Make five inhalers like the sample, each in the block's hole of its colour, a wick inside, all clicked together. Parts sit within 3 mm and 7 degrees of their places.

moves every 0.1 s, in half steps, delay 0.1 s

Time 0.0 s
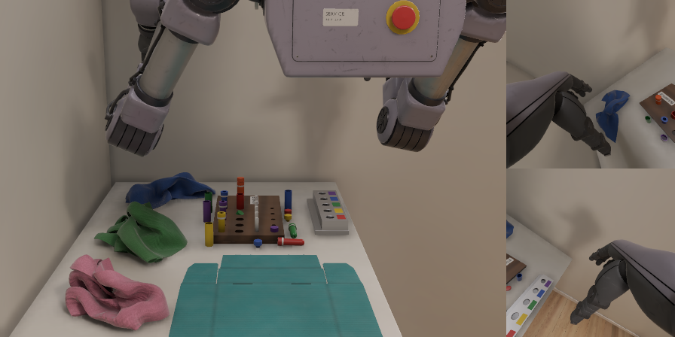C515 R562548650500600500499500600096t515488623i526605624m505606625r484606622l460602603e573565579 L448555648500600500501500400096t515512623i526395624m505394625r484394622l460398603e444563566

hold
B501496500
B502487500
B504475500
B505462500
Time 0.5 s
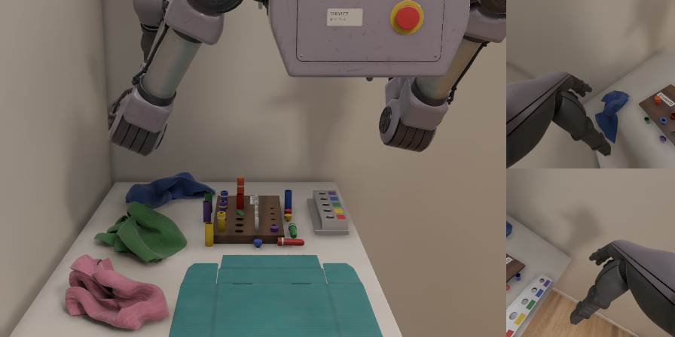C515 R565548651500600500499500600096t515488623i526605624m505606625r484606622l460602603e575565579 L451555649500600500501500400096t515512623i526395624m505394625r484394622l460398603e446563567

B507450500
B509441500
B510436499
B510434499
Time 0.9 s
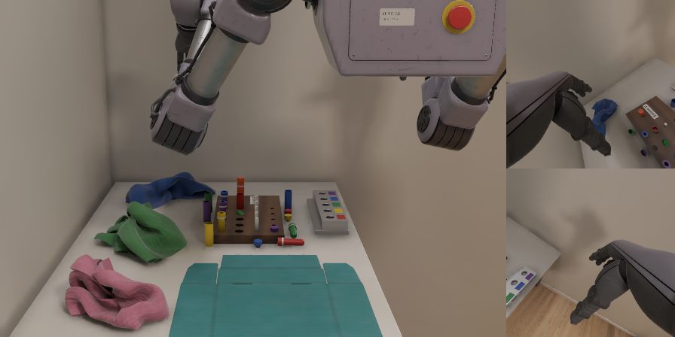C515 R583548653500600500499500600096t515488623i526605624m505606625r484606622l460602603e593565582 L468555651500600500501500400096t515512623i526395624m505394625r484394622l460398603e465563570

B510435500
B510437500
B509443500
B507451500
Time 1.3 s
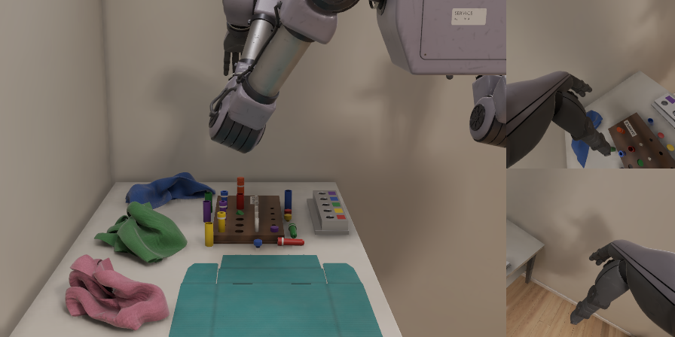C515 R613548658500600500499500600096t515488623i526605624m505606625r484606622l460602603e620565587 L499555657500600500501500400096t515512623i526395624m505394625r484394622l460398603e492563574

B505461500
B504474499
B502487500
hold
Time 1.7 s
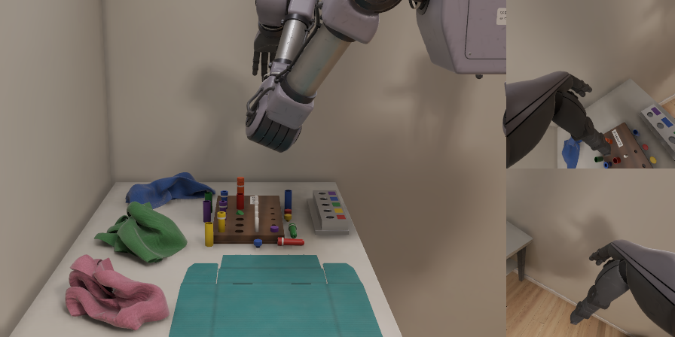C515 R628548661500600500499500600096t515488623i526605624m505606625r484606622l460602603e637565589 L514555659500600500501500400096t515512623i526395624m505394625r484394622l460398603e509564577

hold
hold
hold
hold
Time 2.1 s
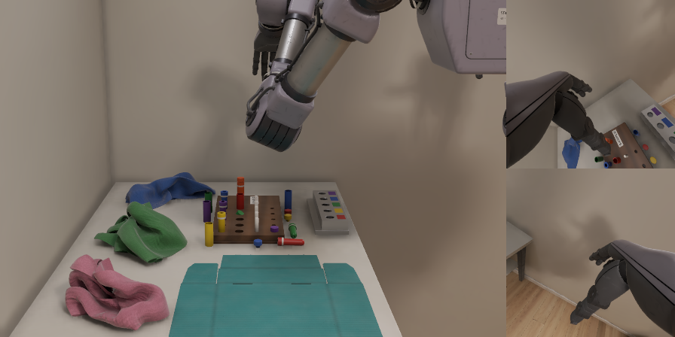C515 R627548661500600500499500600096t515488623i526605624m505606625r484606622l460602603e638565590 L513555659500600500501500400096t515512623i526395624m505394625r484394622l460398603e509563577

hold
hold
Lm500510500r500504501
Lm500534493r502523499l503512505
Lm500554471r505557480l509542503
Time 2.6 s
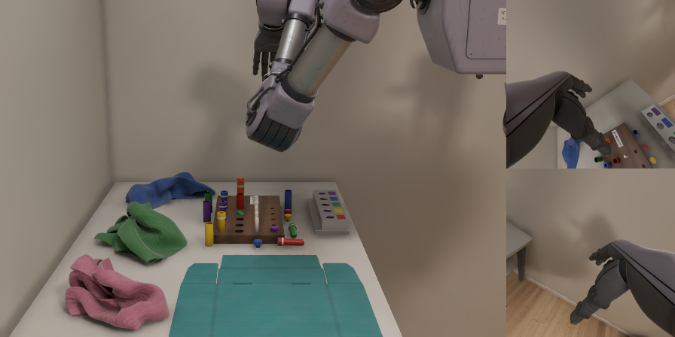C515 R628548661500600500499500600096t515488623i526605624m505606625r484606622l460602603e638565590 L514555659500600500501500400096t515512623i526395624m505401625r484397622l460399604e509563577

Li500501500m500547457r504558455l512561479
Lm500525463r502535451l509546455
Lm500507481l503519457
Li500499500m500502493l500501478
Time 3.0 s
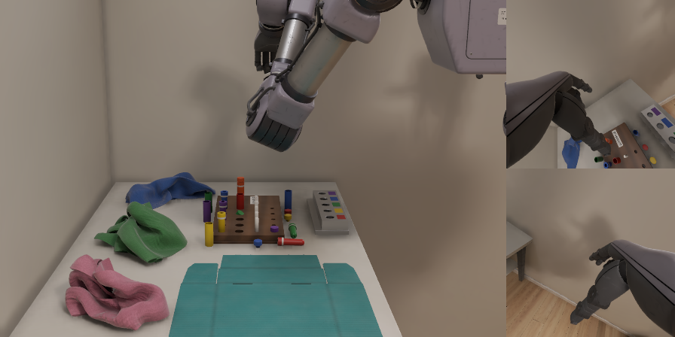C515 R628548661500600500499500600096t515488623i526605624m505606625r484606622l460602603e638565590 L514555659500600500501500400071t515512623i526396625m505456581r489460575l473463573e509563577

Lm500500495r500500494l500500493
R500498500 L500498500l500500497
R500488500e500488500 L500488500e500488500
R500472500e500472500 L500472500e500472500
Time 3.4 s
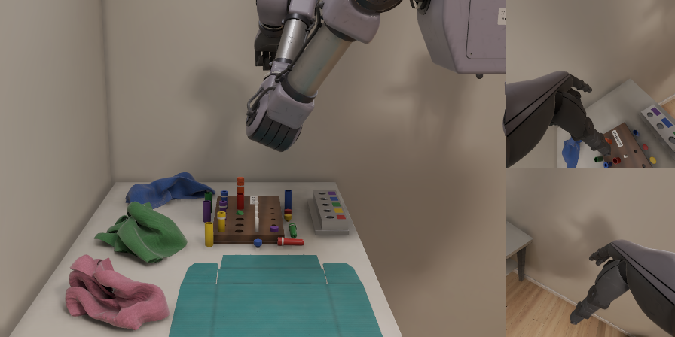C515 R628548661500600500499500600096t515488623i526605624m505606625r484606622l460602603e638565590 L514555659500600500501500400072t515512623i526395624m505456575r489460566l473463560e509563577

R500454500e500456503 L500454500e500458503
R500446500e499450507 L500446500e499452507
R500450500e500452506 L500450500e499454504
R500454500e500456500 L500454500e499456501
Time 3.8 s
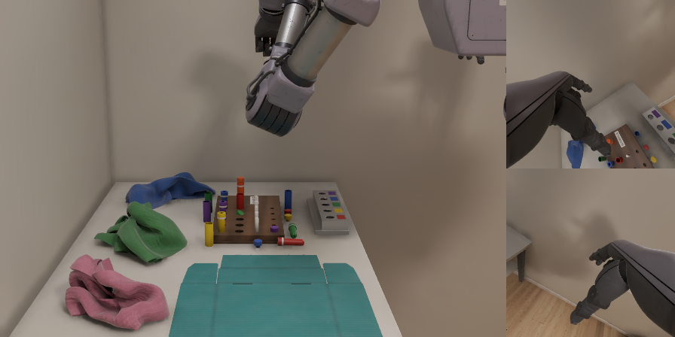C515 R628538661500600500499500600096t515488623i526605624m505606625r484606622l460602603e638557591 L514545659500600500501500400072t515512623i526395625m505456574r489460566l473463559e509556578

R500458500e501458499 L500458500e500456500
R500460500e500458497 L500460500e501458499
R500468500e500462492 L500468500e501462493
R500484500e500478492 L500484500e503476491
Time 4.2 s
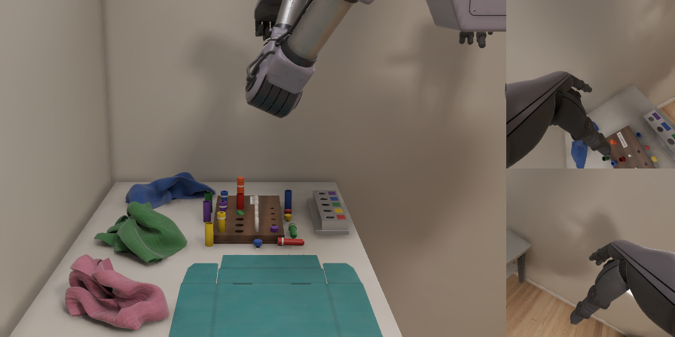C515 R628530661500600500499500600096t515488623i526605624m505606625r484606622l460602603e638548591 L514537659500600500501500400072t515512623i526395625m505456574r489460566l473463559e509547578

hold
hold
hold
hold
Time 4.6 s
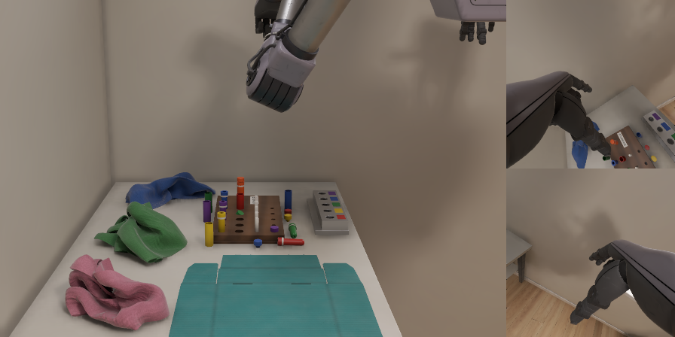C515 R628529661500600500499500600096t515488623i526605624m505606625r484606622l460602603e638545589 L514536659500600500501500400072t515512623i526395625m505456574r489460566l473463559e510544577

hold
R501500501
R506500503503500497500
R513500504508498494500
R520500508513498490500
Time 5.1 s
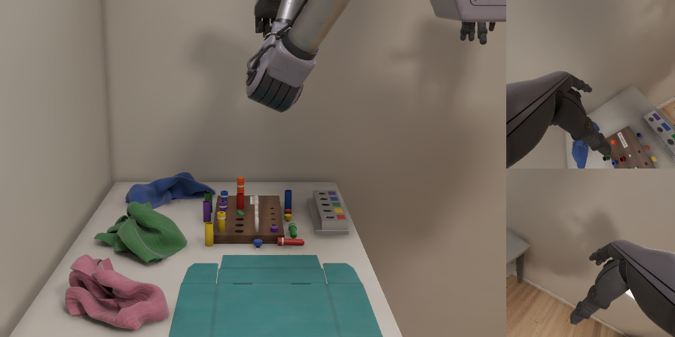C515 R628529661501600501499499600096t515488623i526605624m505606625r484606622l460602603e638545590 L514535659500600500501500400072t515512623i526395625m505456574r489460566l473463559e509544577

R528500511517496486500
R534500511520496483500
R543500511522494477500
R548498511524492470500
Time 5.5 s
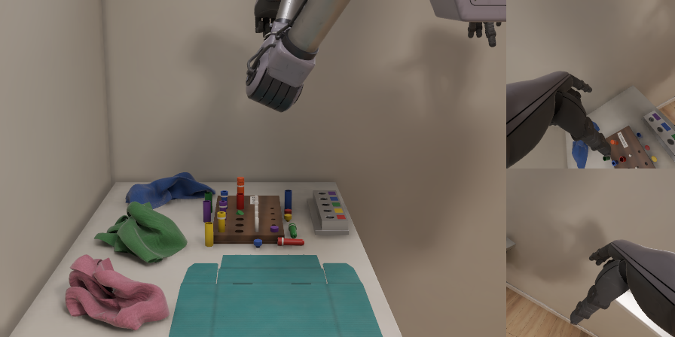C515 R635529664512598514495487599096t515488623i526605624m505606625r484606622l460602603e641548586 L514535659500600500501500400072t515512623i526395625m505456574r489460566l473463559e509544577

R552502512526488461500
R554512511523484453500
R552524506515482445500
R545534505505480441500
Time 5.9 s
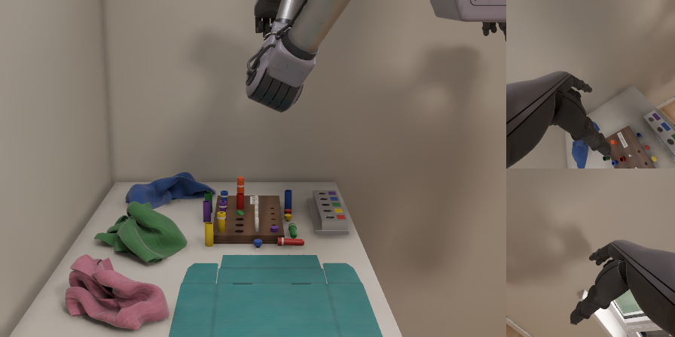C515 R647530667537587532479474594096t515488623i526605624m505606625r484606622l460602603e646553579 L514535659500600500501500400072t515512623i526395625m505456574r489460566l473463559e509544577

R540546505498476436500
R537558502492474434500
R533566498486470428500
R528570494482470427500
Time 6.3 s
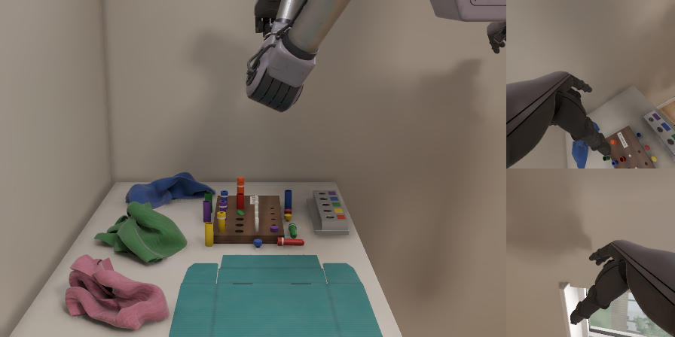C515 R655537668563568538458488590096t515488623i526605624m505606625r484606622l460602603e647558568 L514535659500600500501500400072t515512623i526395625m505456574r489460566l473463559e509544577

R527572493481468422500
R525572488479466421500
R520576486476462415500
R514576486476460413500
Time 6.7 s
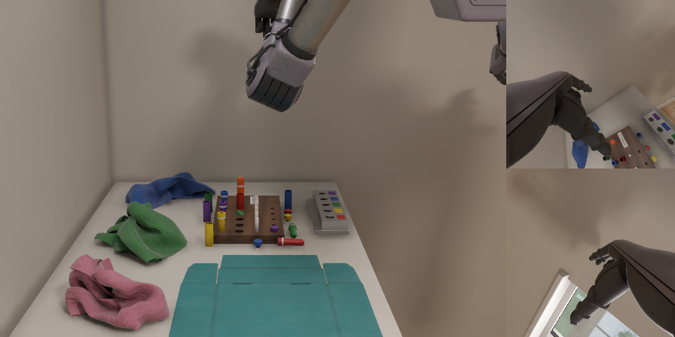C515 R662550667581533548443527577096t515488623i526605624m505606625r484606622l460602603e648560555 L514535659500600500501500400072t515512623i526395625m505456574r489460566l473463559e509544577

R507576493478458406500
R497578503482456398500
R480582514487454393500
R459580522494450397500
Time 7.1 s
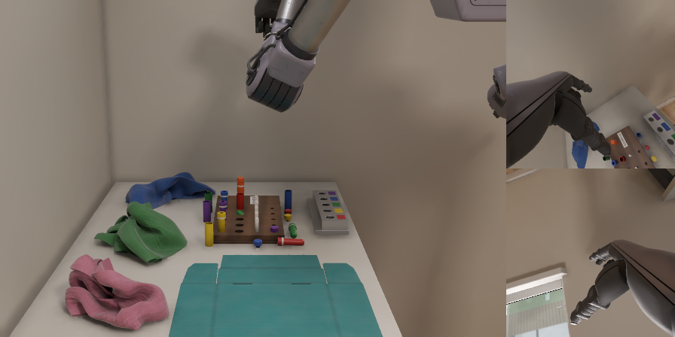C515 R662567667567484573463578551096t515488623i526605624m505606625r484606622l460602603e649561542 L514535659500600500501500400072t515512623i526395625m505456574r489460566l473463559e510544577

R438576523500446400500
R418568521504442398500
R401550521510440395500
R391528523518440392500
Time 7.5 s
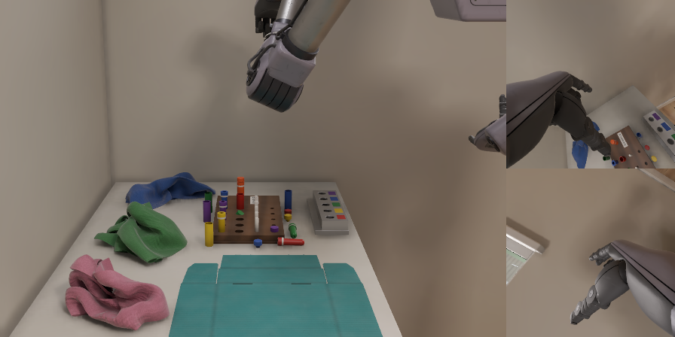C515 R646580671509453588508588547096t515488623i526605624m505606625r484606622l460602603e648561540 L514535659500600500501500400072t515512623i526395625m505456574r489460566l473463559e510544577

R389510523527442392500e506500542
R389500520534446396500
R397500511540450402500
R405506500544452409500
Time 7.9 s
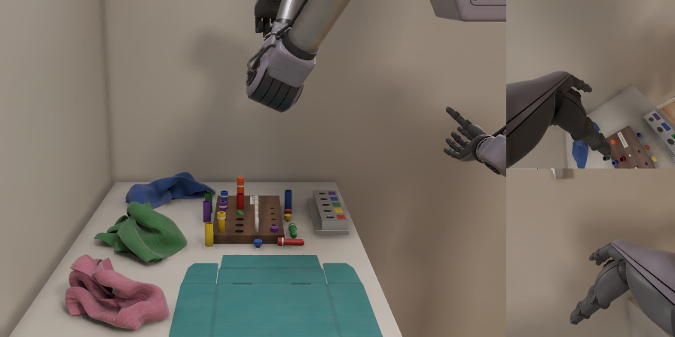C515 R621582675441456568542555572096t515488623i526605624m505606625r484606622l460602603e649561548 L514535659500600500501500400072t515512623i526395625m505456574r489460566l473463559e510544577

R412512493547454415500
R422516485548458419500
R432518478549460427500
R440524473549460436500
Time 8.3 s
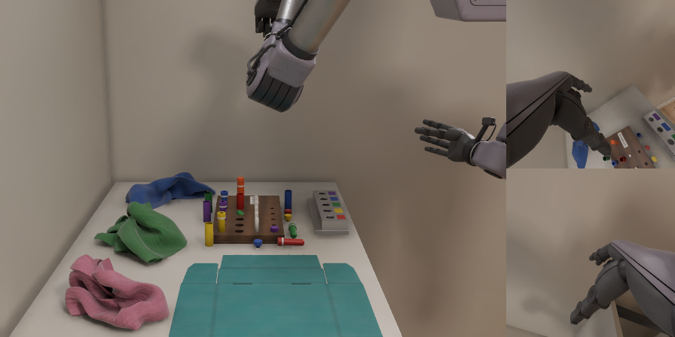C515 R602586671407487533533503594096t515488623i526605624m505606625r484606622l460602603e649560558 L514535659500600500501500400072t515512623i526395625m505456574r489460566l473463559e510544577

R453526471547462446500
R463526472546464450500
R471524472542468457500
R477524472541470464500
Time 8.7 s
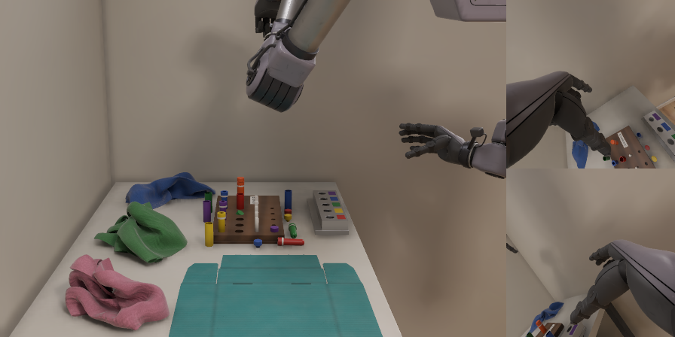C515 R592593663402518508501464593096t515488623i526605624m505606625r484606622l460602603e650559566 L514535659500600500501500400072t515512623i526395625m505456574r489460566l473463559e510544577

R483522472536472471500
R488518478532474476500
R491516480527478478500
R496512485521482484500
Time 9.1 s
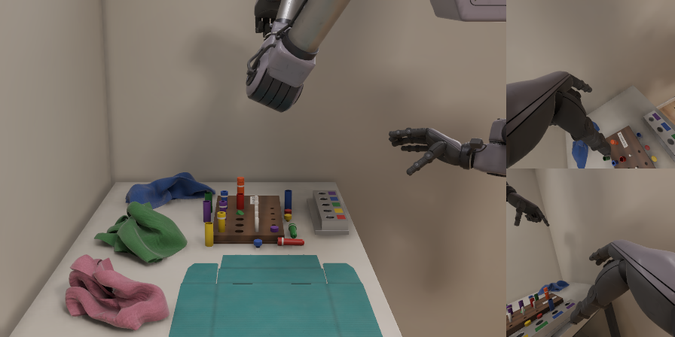C515 R589598658407537497475444579096t515488623i526605624m505606625r484606622l460602603e650557571 L514535659500600500501500400072t515512623i526395625m505456574r489460566l473463559e510544577

R497510486515486490500
R500508492511492494500
R500504494507494496500
hold
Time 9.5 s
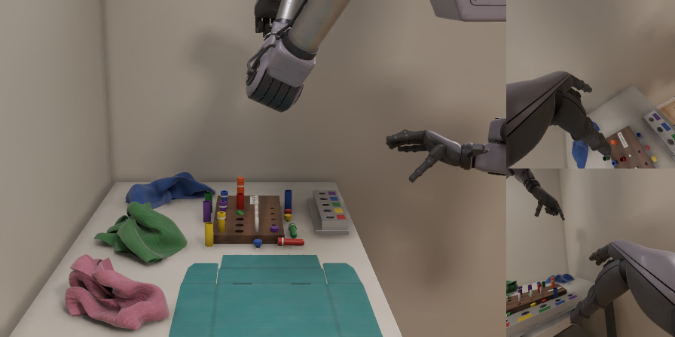C515 R589601655410544494465438570096t515488623i526605624m505606625r484606622l460602603e650556574 L514535659500600500501500400072t515512623i526395625m505456574r489460566l473463559e510544577

hold
hold
L477514492500510500500t500497501i500503501
L452528484500520500500t500493501i499507501
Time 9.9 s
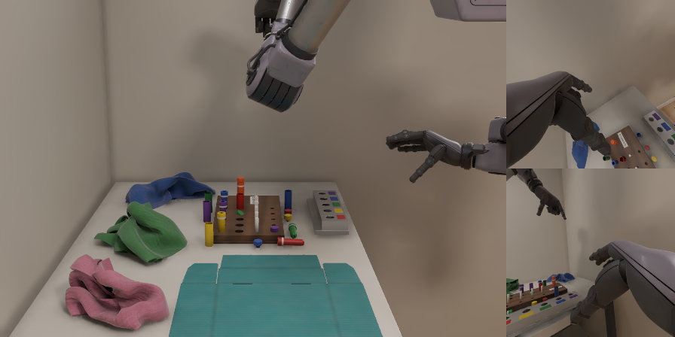C515 R589601655411544493464438569096t515488623i526605624m505606625r484606622l460602603e651556574 L514536659500600500500500400071t515512623i526395625m505456574r489460566l473463559e510544577

L426546476500528500500t500491501i499510501
L416556471500532500500t500490500i499510500
L409564467500536500500t500490500i499509500
L409562467500538497500t500490500i499509500
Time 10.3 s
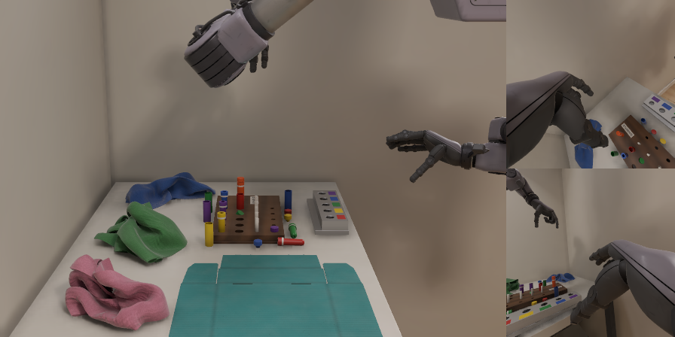C515 R589601655411544493464438569096t515488623i526605624m505606625r484606622l460602603e651556574 L499545654499600499480499402053t515501624i525408626m505456574r489460566l473463559e483529558

L409562470500538497500t500489500i499510500
L408562472501536499500t500489500i499511500
L409562470501534499500t500489500i499511500
L408564469501536499500t500490500i499511500
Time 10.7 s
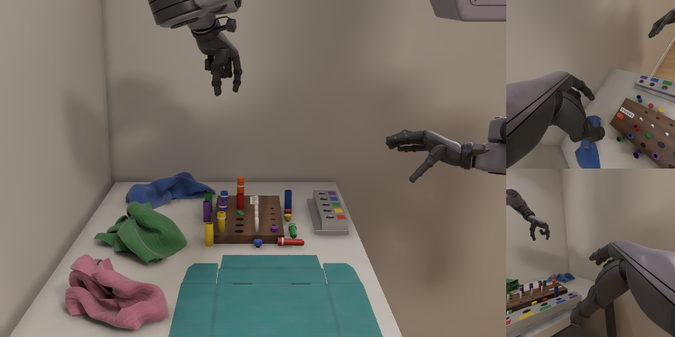C515 R589601655411544493464438570096t515488623i526605624m505606625r484606622l460602603e651556574 L480559647500600500455499411034t515487624i523421626m505456574r489460566l473463559e468504546

L413562471500534500500t500492500i500506500
L425558474500532500500t500492500i500506500
L439550480501528501500t500498499i499508498
L455540484501520501500t501482495i498524492m500500497r500500498l500499498
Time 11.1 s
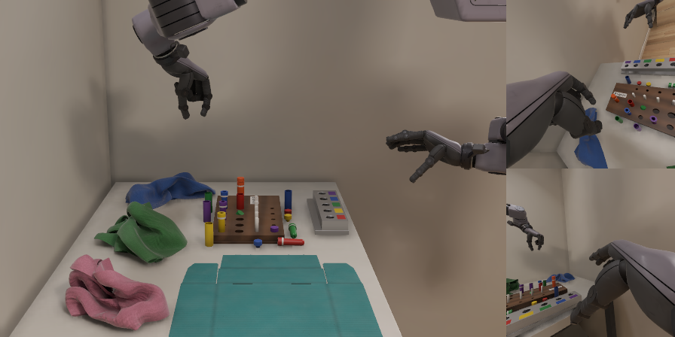C515 R589601655411544493464438570096t515488623i526605624m505606625r484606622l460602603e650556574 L465570642501600500438500422020t515478624i523429626m505456574r489460566l473463559e470509549

L476522490499512501500t500499500i500500501m500501500r500499500l500500501
L490508496t500496499i500501500m500501500l500500501
Lt499507502i501488503m500500501r500500501
hold
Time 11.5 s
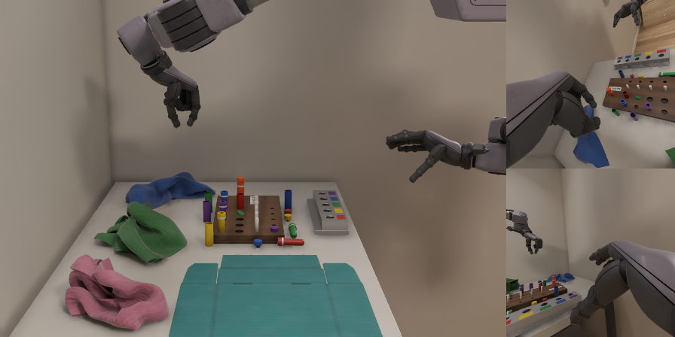C515 R589601655411544493464438570096t515488623i526605624m505606625r484606622l460602603e650556574 L458575640501600500430500429008t515471623i522439625m505457574r489459566l473462559e472514553

L504504501
L520518503
L540536505
L560558508
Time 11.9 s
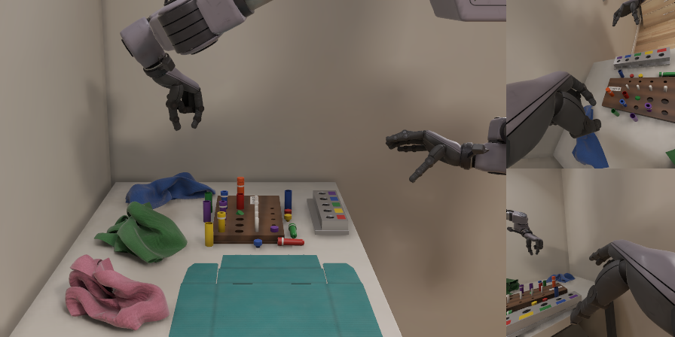C515 R588601655411544493464438570096t515488623i526605624m505606625r484606622l460602603e650556574 L461577640500600500430500428015t515475624i522432625m505457574r489460566l473462560e473515552

L568572510
L574580510500502500500
L577584510
L574582510
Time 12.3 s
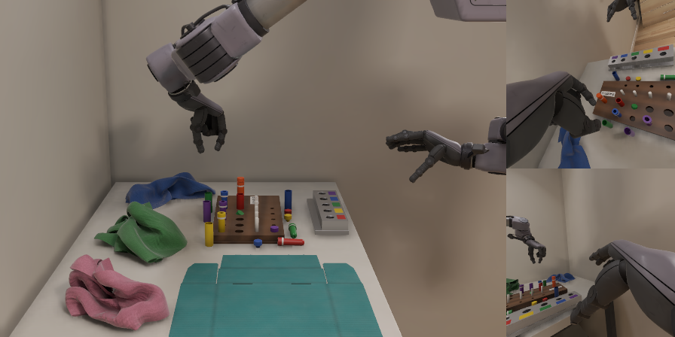C515 R589601655411544493464438570096t515488623i526605624m505606625r484606622l460602603e650556574 L473590642500600500430500429015t515475624i522432625m505457574r489460566l473462560e480527552

L571580510
L557566508501502501500
L540550505
L518532504
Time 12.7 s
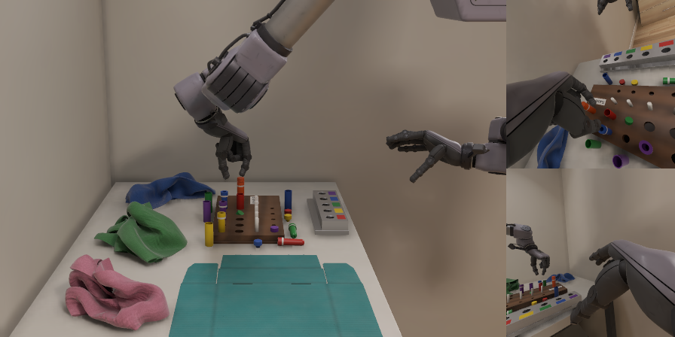C515 R589601655411544493464438570096t515488623i526605624m505606625r484606622l460602603e650556574 L488607644500600500429500430015t515475624i522432625m505457574r489460566l473462560e493540555

L507520501
L500510500
hold
hold
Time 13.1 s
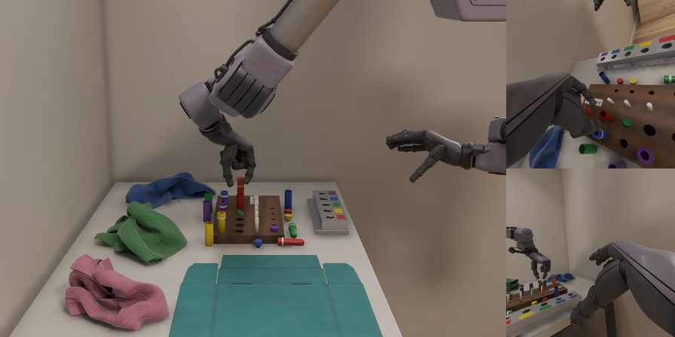C515 R589601655411544493464438570096t515488623i526605624m505606625r484606622l460602603e650556574 L489611644500600500429500430015t515475624i522432625m505457574r489460566l473462560e496543556

hold
L504516496
L508532494
L508538494
L504532499t500499500i500501500
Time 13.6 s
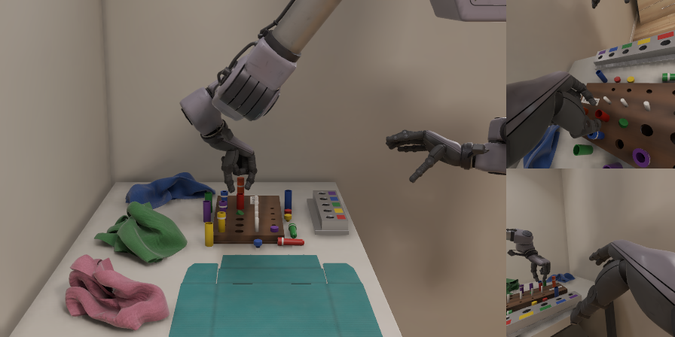C515 R589601655411544493464438570096t515488623i526605624m505606625r484606622l460602603e650556574 L490615643500600500429500430015t515475624i522432625m505457574r489460566l473462560e498544556

L500522500t500495500i499504500
L500516500
Lt500496500i499504500
L500504500t500496500i499504500
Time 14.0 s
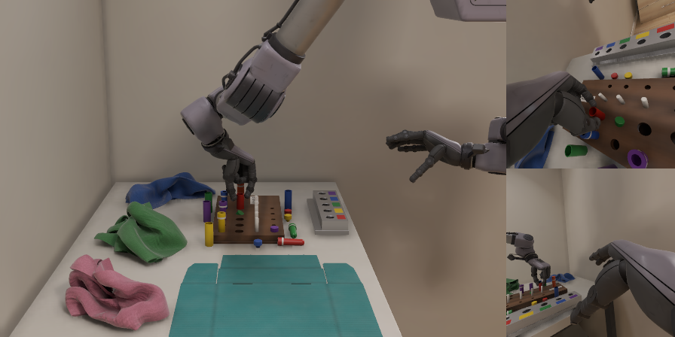C515 R589601655411544493464438570096t515488623i526605624m505606625r484606622l460602603e650556574 L491619643500600500429500430010t515471624i522435625m505457574r489460566l473462560e500545558

Li499504500
Lt500497500i499505500
Lt501499500i500502500
Lt501495498i500505498m500500499r500500499l500500499
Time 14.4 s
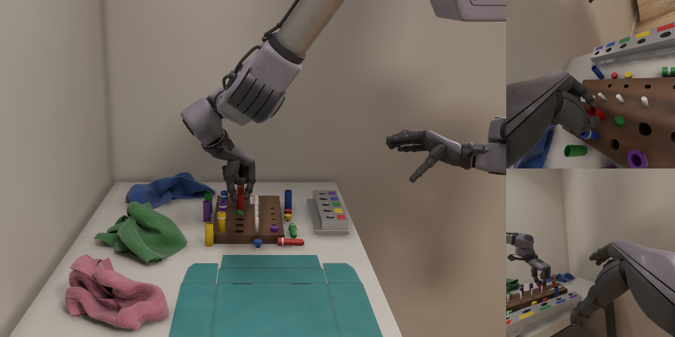C515 R589601655411544493464438570096t515488623i526605624m505606625r484606622l460602603e650556574 L491620643500600500429500430006t514469624i522439626m505457574r489460566l473462560e501545558

L500498500t501490497i499509496m500500497r500500497l500500497
L500482500
L501464499t501490497i499509497m500500497r500500497l500500497
L514448491500502500500t502490497m500500497r500500497
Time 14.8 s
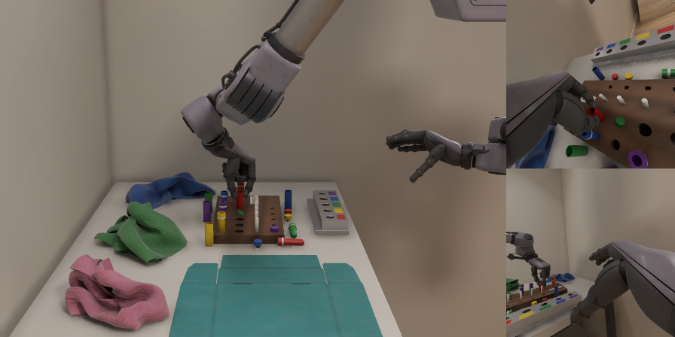C515 R589601655411544493464438570096t515488623i526605624m505606625r484606622l460602603e650556574 L491618643500600500429500430004t514468624i522441625m505457571r489460563l473462557e500545558

L532444484m500500497l500500498
L556450474501506499500t503490498i499510497m500500497r500500497l500500498
L572462464501508499500m500500497l500499498
L583474458499508499500m500500497r500499497l500499498
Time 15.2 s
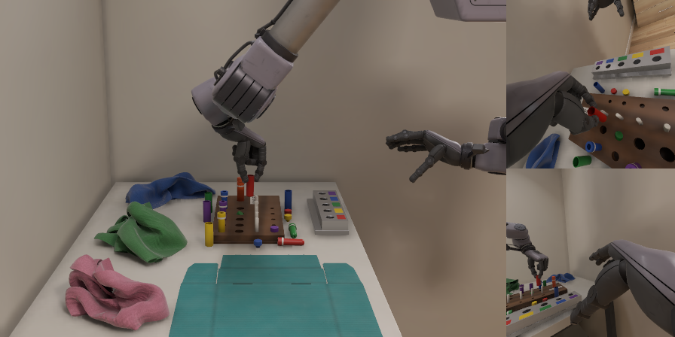C515 R589601655411544493464438569096t515488623i526605624m505606625r484606622l460602603e651556574 L499607639499600501427500432003t514467624i522440625m505456567r489460560l473462554e496543549

L589482455499508499500m500500497l500499498
L589492458499508499500
L589496455499510499500m500499498r500499498l500499499
L589502455499510499500
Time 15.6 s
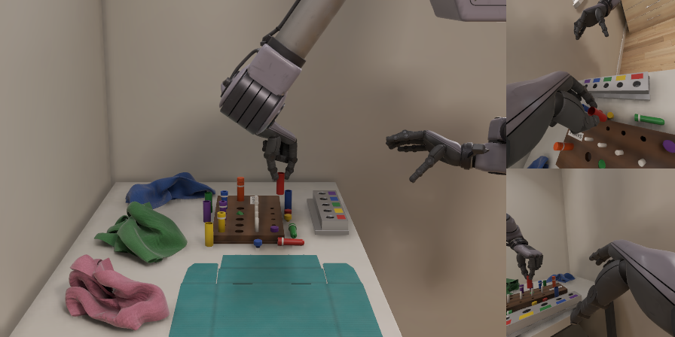C515 R589601655411544493464438570096t515488623i526605624m505606625r484606622l460602603e651556574 L517604630500600500423500436003t514467624i522440625m505456564r488459557l473461552e500546538

L587506456500510500500
R500500500 L584512459500508500500
L577516464499508499500
L560522469499506499500
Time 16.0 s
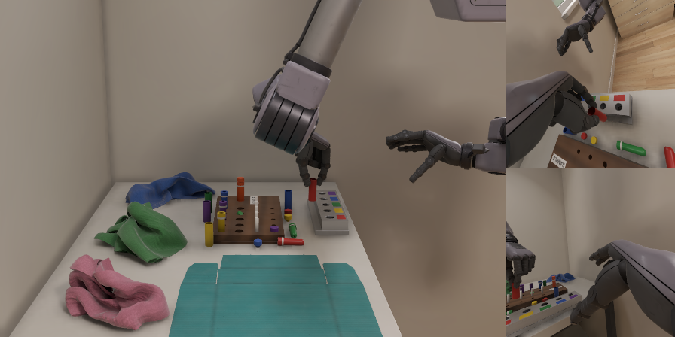C515 R589601655411544493464438570096t515488623i526605624m505606625r484606622l460602603e650556574 L534605622500600500419500441004t514467624i522440625m505455563r488458556l472460551e513553530

L539526480
L521524490500502500500
L507520496
hold
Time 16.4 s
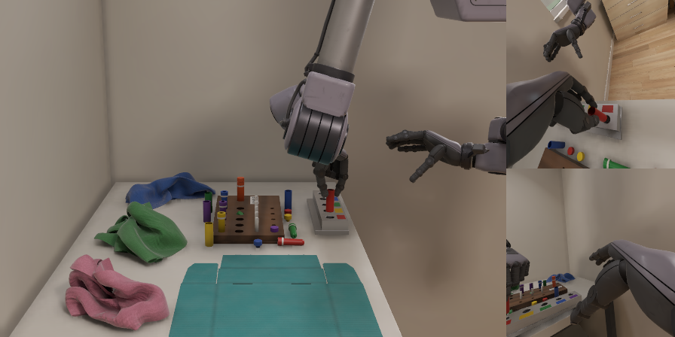C515 R589601655411544493464438570096t515488623i526605624m505606625r484606622l460602603e650556574 L542610618500600500418500443004t514467624i522440625m505455563r488458556l472460551e525557527

L499504501
hold
hold
hold
L500502497
